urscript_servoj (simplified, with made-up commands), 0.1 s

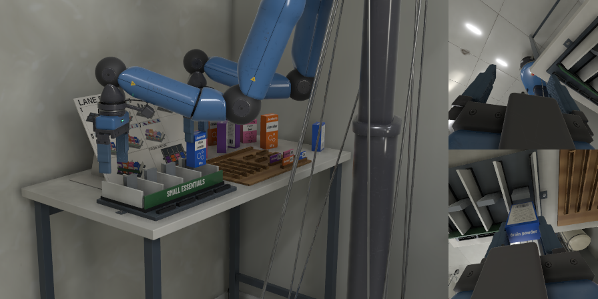R joints -21 1 108 0 -109 45, 412 -89 152, 0 0 -100, -40 -92 0, 52. L joints 15 13 97 0 -110 -15, 494 328 176, 0 0 -100, 0 -100 0, 94. Torso joints 832. Base. Camera -195 1865 640, 25 -94 -25, -97 -26 0
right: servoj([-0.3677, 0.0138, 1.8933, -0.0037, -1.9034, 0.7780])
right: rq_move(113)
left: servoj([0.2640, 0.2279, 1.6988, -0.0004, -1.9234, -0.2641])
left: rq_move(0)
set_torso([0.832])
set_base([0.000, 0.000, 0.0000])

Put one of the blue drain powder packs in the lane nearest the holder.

right: servoj([-0.3634, 0.0104, 1.8677, -0.0035, -1.8743, 0.7742])
right: rq_move(137)
left: servoj([0.2635, 0.2273, 1.7003, -0.0006, -1.9241, -0.2636])
